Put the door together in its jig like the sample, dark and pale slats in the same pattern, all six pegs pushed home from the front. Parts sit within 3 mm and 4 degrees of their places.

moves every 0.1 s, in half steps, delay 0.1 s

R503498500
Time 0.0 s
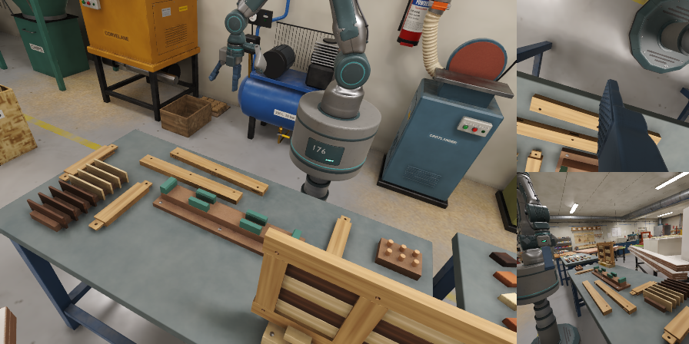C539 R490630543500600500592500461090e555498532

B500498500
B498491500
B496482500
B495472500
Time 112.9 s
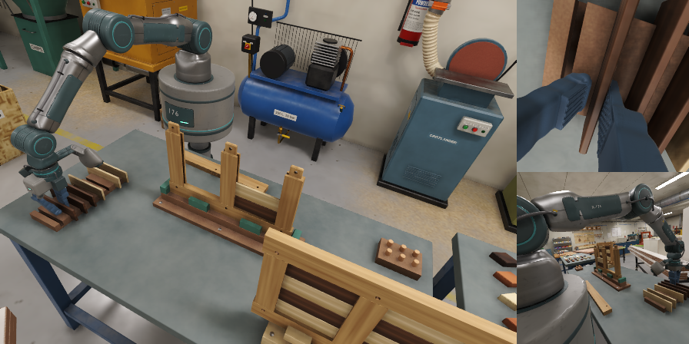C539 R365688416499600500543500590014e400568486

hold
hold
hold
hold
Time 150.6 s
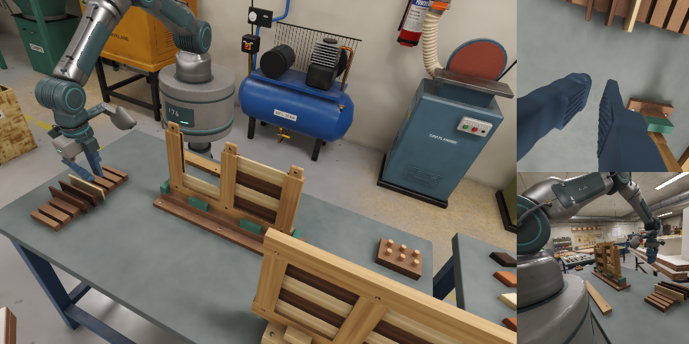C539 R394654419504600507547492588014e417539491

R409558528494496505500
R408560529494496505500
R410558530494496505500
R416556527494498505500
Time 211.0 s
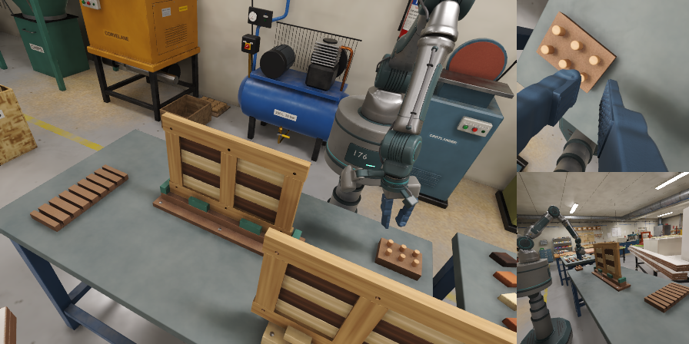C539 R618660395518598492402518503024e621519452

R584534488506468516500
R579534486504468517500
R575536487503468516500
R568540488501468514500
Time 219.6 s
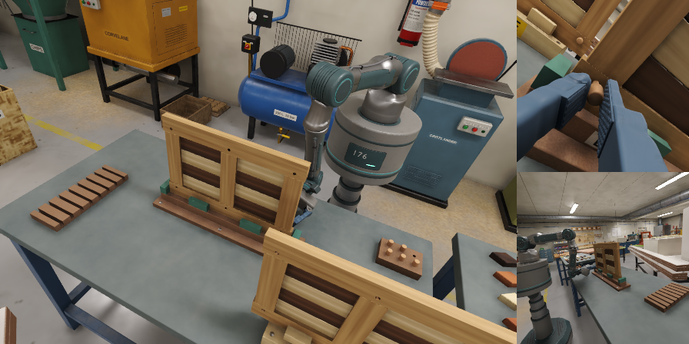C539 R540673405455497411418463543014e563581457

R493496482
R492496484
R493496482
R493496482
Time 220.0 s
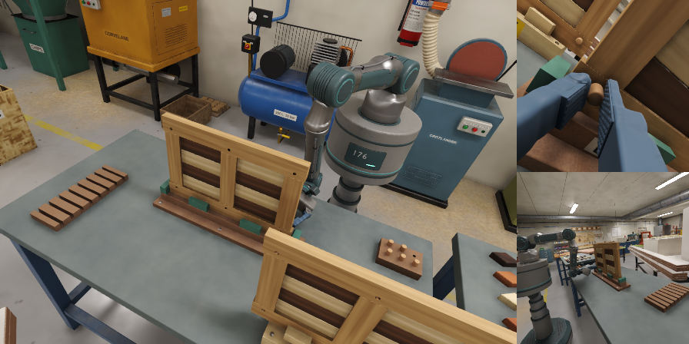C539 R538673402455497411418463543014e563581456

R493496482
R494496487
R494496487
hold
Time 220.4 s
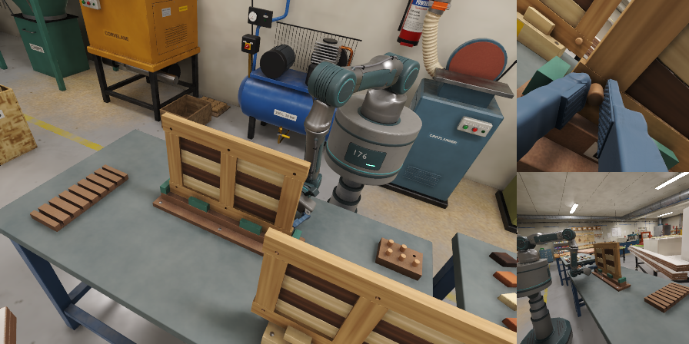C539 R538673401455498411418463543014e564581456

hold
R498496494
R500496500498500501510
R500496500500500500506
hold
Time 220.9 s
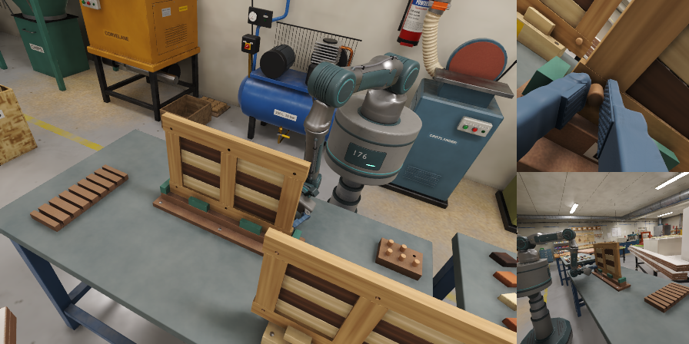C539 R538673401455497411418463543014e564581456

hold
R506496501
R509496514
R514496530
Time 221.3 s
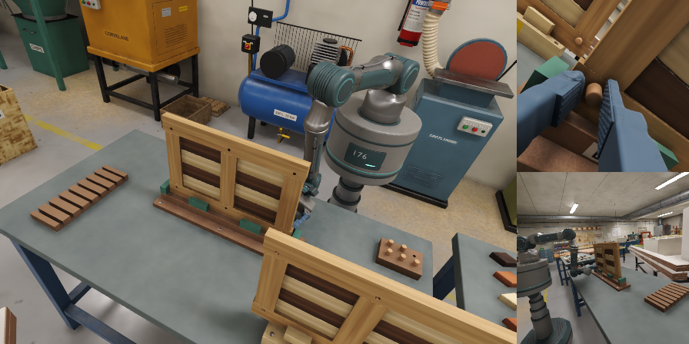C539 R537672401455498411418463543020e563580456

R518496544
R525498549
R537504529509498498500
R548510505522494495500
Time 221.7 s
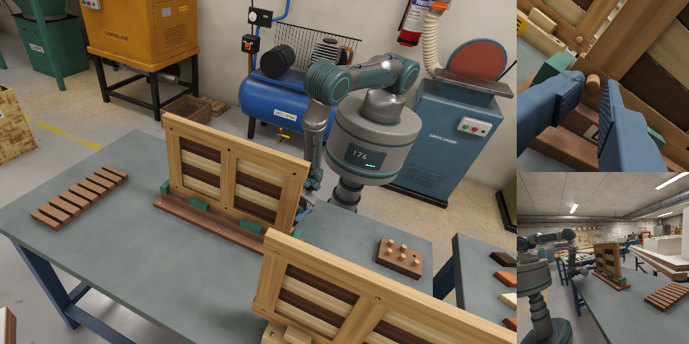C539 R542673410455499411417463542020e561580459

R554512487531490493500
R557516481532488492503
R555518478534488490500
R553518477535488492500
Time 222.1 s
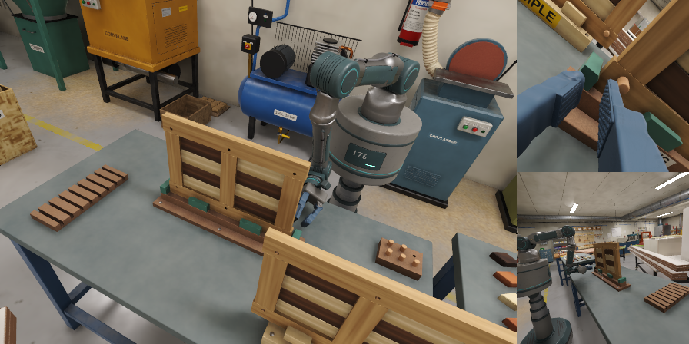C539 R551675408460517410414460530020e565572456

R550516472535488492500
R547518469535488492500
R543516464535488492500
R544514462535490492500
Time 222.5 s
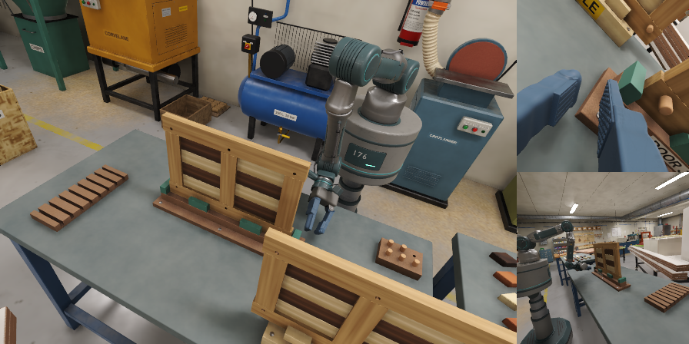C539 R562680402470541414410459512023e575560450

R543512457535492492500
R546512455536492494500
R552510457536492494500
R562508459536492494500
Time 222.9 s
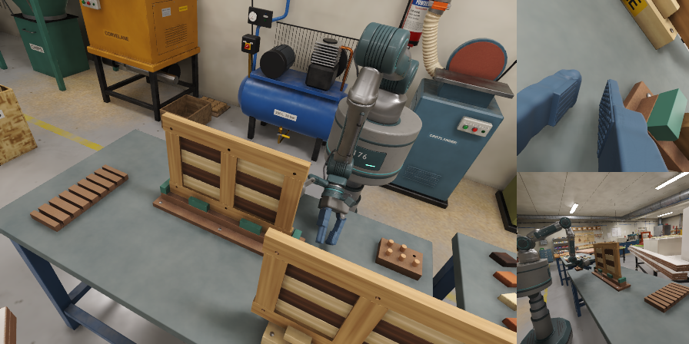C539 R572684392479565427407463494023e592546444

R572504464536492491500
R578496469536494491500
R582482477536494491500
R587472483536496491500
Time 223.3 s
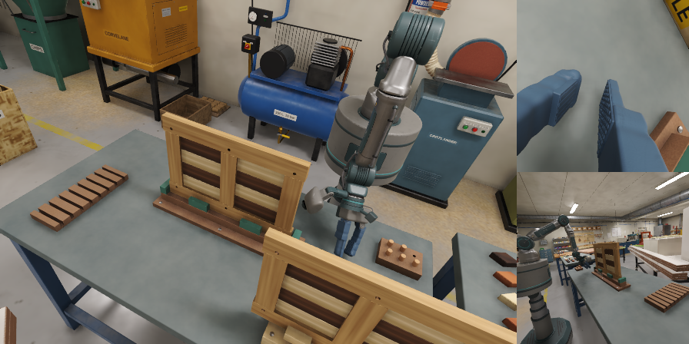C539 R585685385485581443406471483023e604540441

R589464494535496492500
R592460502535496492500
R591462513533496493500
R587470521531498493500
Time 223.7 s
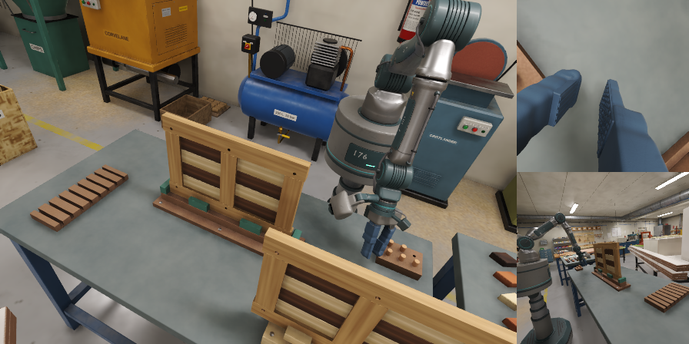C539 R606677383492594468405483473023e622529443

R588484531529498494500
R586492535528496493500
R579498539525496492500
R570504538522496492500
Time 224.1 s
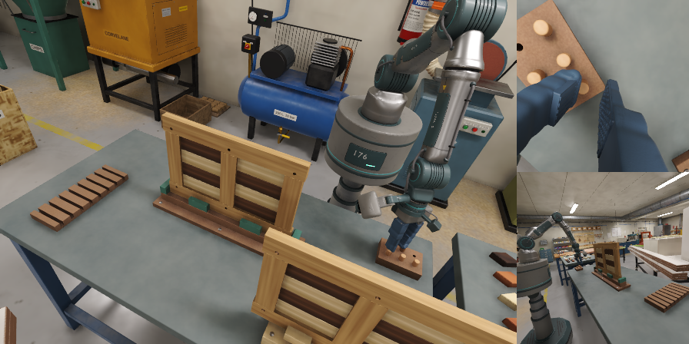C539 R622674388496599486405491469023e630527443

R552508532519498495500
R535510523513498497500
R519506513
hold
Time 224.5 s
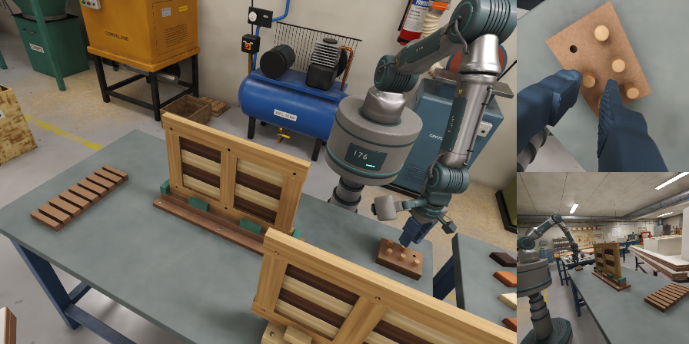C539 R634676394499600500406499467023e637529441

hold
hold
hold
hold
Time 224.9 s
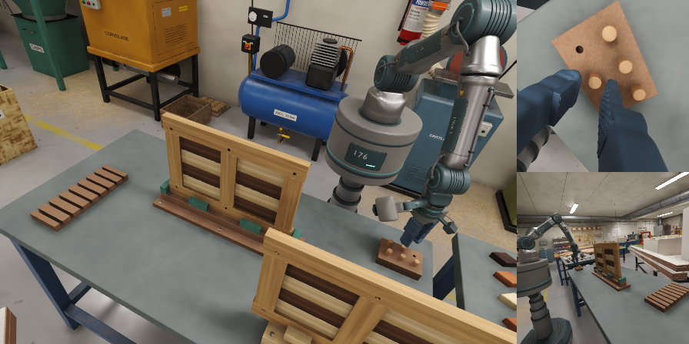C539 R634676394499600500406499467023e637529441

R495498504
hold
hold
hold
R500522503
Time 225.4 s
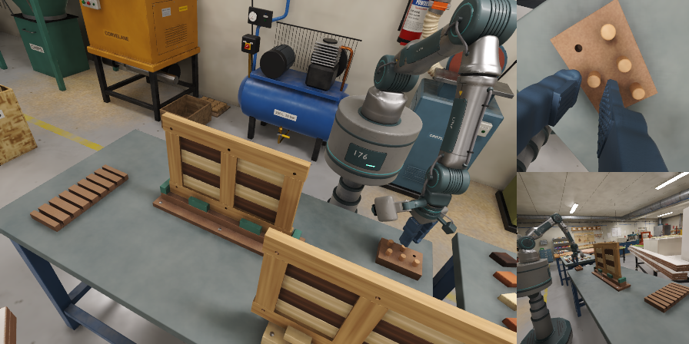C539 R634676395499600500406499467023e637529441

R501544502
R503550503
R504536502
R503518503
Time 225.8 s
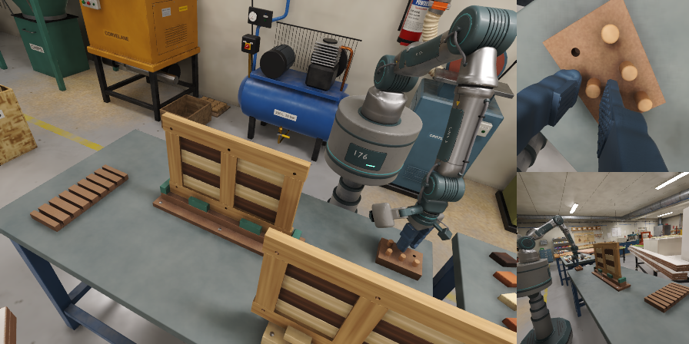C539 R634683395499600500406499467023e637534437

hold
hold
R500496503500500500477
hold
